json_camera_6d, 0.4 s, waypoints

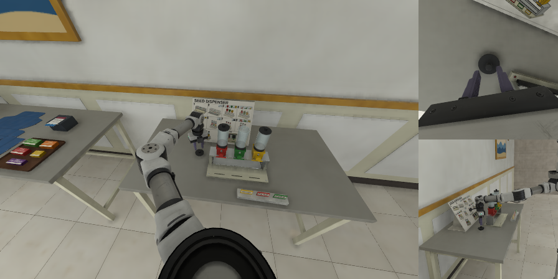R -67 48 903, 0 73 69, 92 -27 28, 36. Base. Head 7 44. Camera 722, 0 -72 -69
{"arm": {"position": [-0.067, 0.048, 0.903], "rotation": [-0.389, -0.631, 0.671, 0.921, -0.267, 0.283], "gripper": 0.036}, "base": [0.000, 0.000, 0.000], "head": [0.120, 0.760]}

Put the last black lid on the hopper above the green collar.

{"arm": {"position": [-0.066, 0.076, 0.928], "rotation": [-0.397, -0.630, 0.668, 0.918, -0.272, 0.289], "gripper": 0.036}, "base": [0.000, 0.000, 0.000], "head": [0.121, 0.760]}
